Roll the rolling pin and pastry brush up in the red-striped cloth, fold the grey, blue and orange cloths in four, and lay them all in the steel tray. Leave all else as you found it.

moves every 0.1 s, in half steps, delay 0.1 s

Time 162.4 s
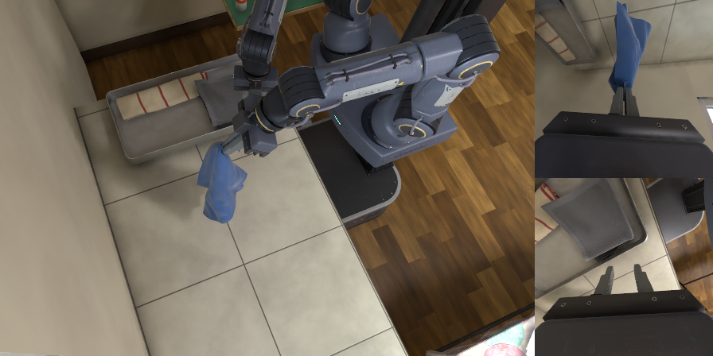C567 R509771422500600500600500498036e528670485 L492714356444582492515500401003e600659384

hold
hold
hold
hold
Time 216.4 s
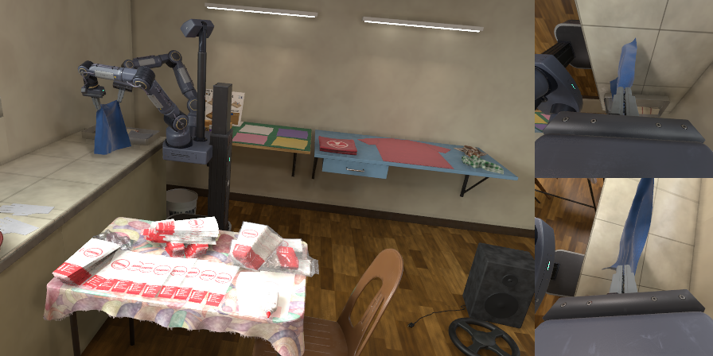C521 R287631860491585448405477478001e351570941 L278631804505594534401500515002e352579770

R503498500514470518500
R501496498511472518500
R503498500511472518500
R502500501511472518500
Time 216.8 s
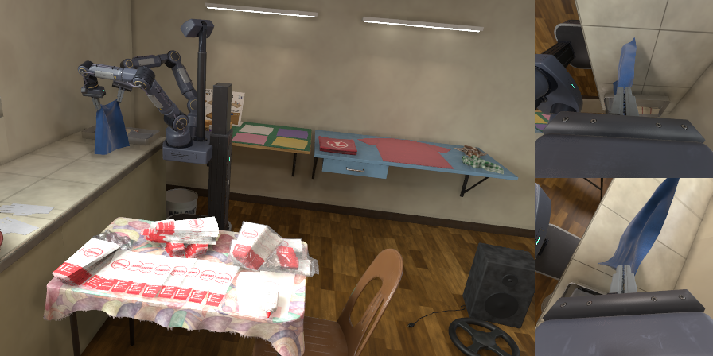C521 R287631859490589455416468456001e350570939 L278631804505594534401500515002e352579770

R502498501511472518500
R502498501513470520500
R502498501513470520500e493504500
R502500501511470518500
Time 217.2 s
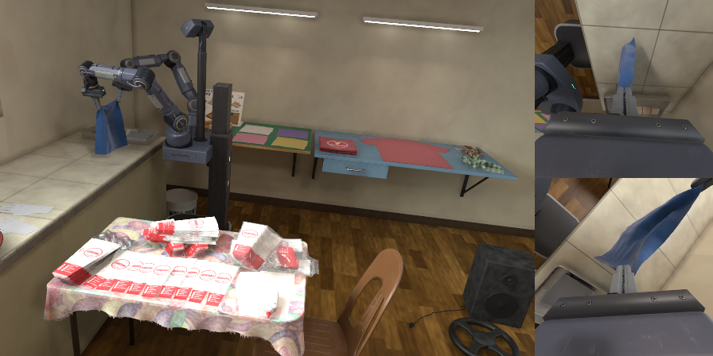C521 R287630859487591460434462436001e350570938 L278631804505594534401500515002e352578770

R500500503509470514500 L503498502
R504498501509470512500
R504498501507468510500
R503498500508468509500
